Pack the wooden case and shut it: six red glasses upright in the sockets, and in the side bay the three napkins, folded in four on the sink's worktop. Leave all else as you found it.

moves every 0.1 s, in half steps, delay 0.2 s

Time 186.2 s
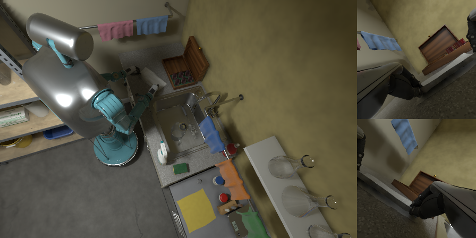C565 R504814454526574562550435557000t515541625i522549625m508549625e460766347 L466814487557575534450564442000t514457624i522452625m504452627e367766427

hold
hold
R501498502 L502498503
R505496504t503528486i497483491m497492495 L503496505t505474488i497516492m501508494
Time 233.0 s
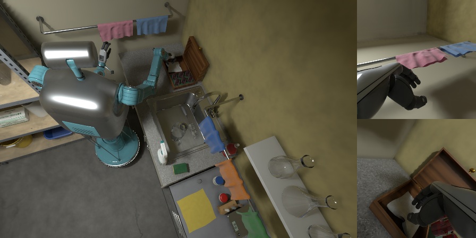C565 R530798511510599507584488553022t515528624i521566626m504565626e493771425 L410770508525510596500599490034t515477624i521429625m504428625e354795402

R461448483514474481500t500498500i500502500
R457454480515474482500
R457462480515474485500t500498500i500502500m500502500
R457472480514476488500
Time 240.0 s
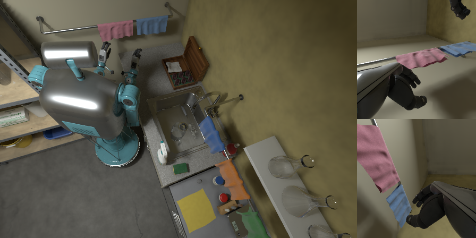C565 R469755486529513595505401512033t515523624i521571626m504571626e466795370 L410770508525510596500599490034t515477624i521429625m504428625e354795402

R487498526522486495500 L499502494522498502500
R484498529528482493500 L496502493526496502500
R482496530532480491500 L496502493530496501500
R482496533532478491500 L495500491532496500500
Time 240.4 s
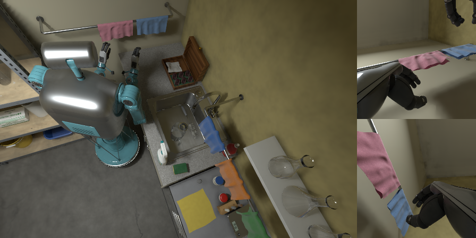C565 R467754490522502598503400501033t515523624i521571626m504571626e479795376 L410769506524499597500600502034t515477624i521429625m504428625e351794406

R479496537530478492500 L493500492530496501500
R477496538530478492500 L494496490530496501500
R478498539529478495500 L492490490530496501500
R478498542529478498500 L492484490529494502500
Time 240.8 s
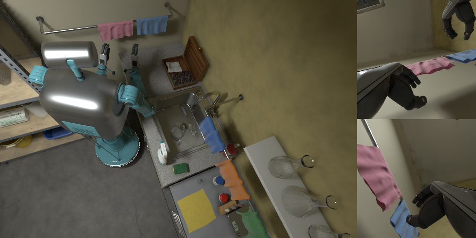C565 R462752497507478597498402478033t515523624i521571626m504571626e492790392 L409768505521477595498597524034t515477624i521429625m504428625e350793412

R476498543525478500500 L493478492526494502500
R475498546521478500500 L492468493522494502500
R477498545516480500500 L492464493517496502500
R479498544512486500500 L493462495512496500500
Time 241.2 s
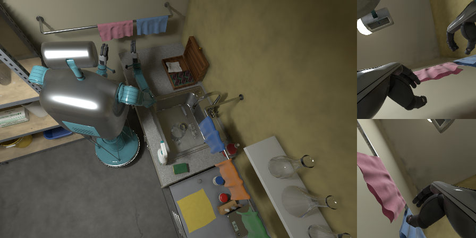C565 R457751505491458590501409458033t515523624i521571626m504571626e491784409 L407764502518458589496590544034t515477624i521429625m504428625e351791418

R480498543506492499500 L495464496507498501500
R485498536 L498470497
R489500526500500500500 L499478498503500501500
R494500515 L500488500
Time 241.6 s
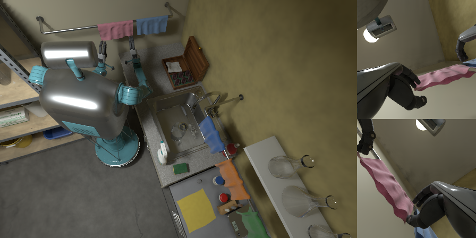C565 R452750514481449584506414449033t515523624i521571626m504571626e483776424 L406756501516450585494585552034t515477624i521429625m504428625e349791420

hold
hold
hold
hold
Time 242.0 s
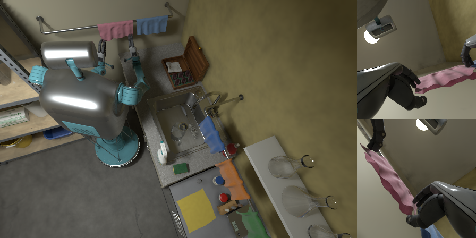C565 R450750518481449584506414449033t515523624i521571626m504571626e479773428 L405753501516449584493585553034t515477624i521429625m504428625e349791420

L500500500
hold
hold
hold
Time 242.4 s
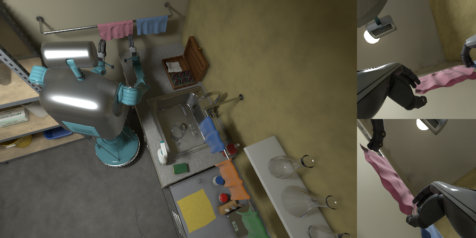C565 R450750518481449584506414449033t515523624i521571626m504571626e479773428 L405753501516449584493585553034t515477624i521429625m504428625e349791420

R500498500 L497496504
R500494500 L498492508499500498500
R500488500 L498488508
R501482502 L497484504
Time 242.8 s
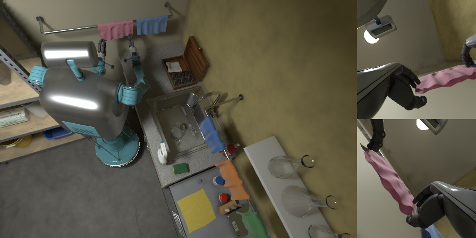C565 R450749518481449584506414449033t515523624i521571626m504571626e479773427 L405753501516449584494585553034t515477624i521429625m504428625e349791420

R501480502 L498478501
R500478500 L500476500
R501480497 L502478499
R501482497 L501482497
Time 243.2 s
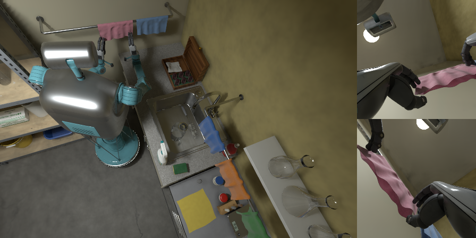C565 R450746518481449584506414449033t515523624i521571626m504571626e481774427 L405749502516449585494585552034t515477624i521429625m504428625e349790420

R501486497 L501486497
R502492499t501503500i500497500m500497500 L499490498t500498500i500502500m500503500
Rt501508499i500495499m500497499 L500498500t501494499i499503499m500503499
R501504502t501503500i500497500m500497500 L501504502t502482496i499511498m500506498
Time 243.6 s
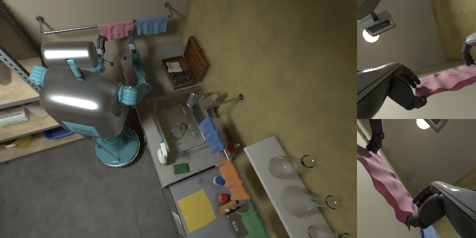C565 R450742518481449584506414449033t515523624i521571626m504571626e483774426 L405745502516449585494585552034t515477624i521429625m504428625e348791420

R499508503t500501500 L501508502t503472491i499518495m500510497
R497508504t500507498i500494499m500497499 L499506503t502473490i499518494m500510497
R500506504t500501500i500498500m500498500 L500506504t502481492i500514495m500509497
R500506504t500503500i500495500m500495500 L500506504t501487495i500511497m500506499
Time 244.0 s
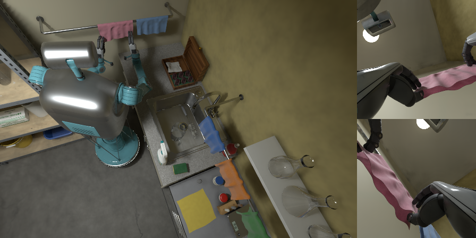C565 R451743518481449584506414449026t515527624i521567626m504568626e482774426 L405746502516449585494585552003t517457619i520443622m504437623e348791420

R500506504t500501501i500497500 L500508504t501487495i500512496m500505499
R497506504i500495500m500495500 L500506504t501487495i499514496m500504500
R497506504t500503500i500495500m500495500 L500506504t502486493i499516494m500505499
R500506504t500504500i500496500m500495500 L500506504t502485493
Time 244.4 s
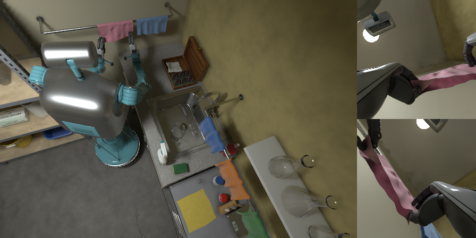C565 R451744519481449584506414449017t515531624i521562625m504563625e481773427 L405748503516449584494585552000t517453619i521442623m504444621e349790421

R501504502i500495500m500495500 L499504503t502484493i499517493m501505499
Rt500504500i500495500m500495500 Lt502483492i499518493
Rt500504500i500495500m500495500 Lm501504499
Rt500504500i500495500m500495500 Lt502482491i499519492m500505498
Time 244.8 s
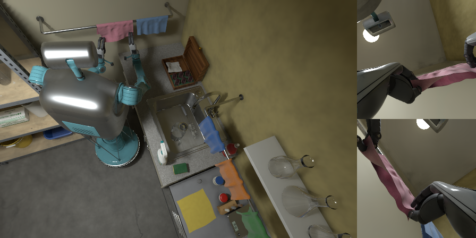C565 R451745520481449584506414449007t516535624i521557625m504558625e480773428 L405748504516449584494585553000t517453619i521442624m504447622e349790422

Rt500504500i500495500m500495500 Li497519492
Rt499504500i500495499m500495500 Lm500505498
Rt500505500i500494499m500494500 Lt501482491
Rt500506500 Lm500504499
